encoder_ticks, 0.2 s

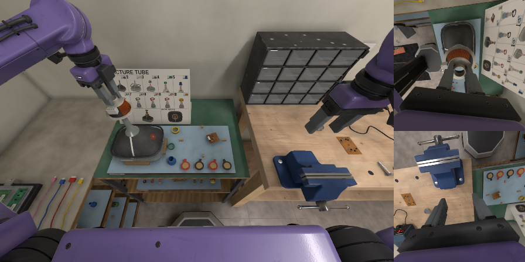R joints 155 83 58 122 -3 -150 102, 351 -347 1098, 0 0 -100, -3 100 0, 60. L joints 129 55 70 97 -23 -125 -23, 490 276 1086, 0 0 -100, 96 -29 0, 29. Torso joints 695. Base. Camera 123 0 1401, 58 -1 -81, -1 -100 0
3817,2991,2709,3434,2016,336,3212,60,3518,2673,2849,3152,1784,629,1786,29,695,0,0,2048

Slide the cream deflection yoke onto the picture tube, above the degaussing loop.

3818,2991,2708,3435,2018,334,3215,60,3457,2707,2862,3196,1711,679,1758,0,695,0,0,2048
